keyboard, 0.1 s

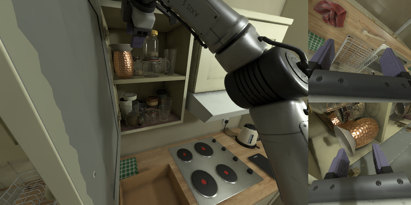R -69 -71 415, -37 62 69, 29 79 -55, 50. L -427 417 -6, 0 100 0, -75 0 -66, 94. Base. Head -41 23. Camera 1779, 0 39 92, 100 0 0

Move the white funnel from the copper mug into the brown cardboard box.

R> a6 f1 w5
